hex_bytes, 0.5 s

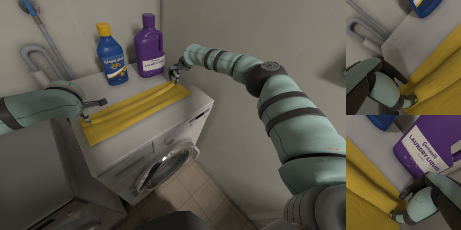R 32 409 595, 0 100 0, -65 0 76, 15, tips 12 20 104, 13 59 106, 5 36 62. L -299 406 314, 0 100 1, 65 0 -76, 15, tips 13 -20 104, 13 -59 105, 5 -36 62. Base. Head -20 38. Camera 1290, 6 76 65, 100 -7 0

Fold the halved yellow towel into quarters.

8917776966647E9804AF88007A97FD80285E80080080080088D88969B99B8168CBAF67FC8528048027A8802800800800800800800800800
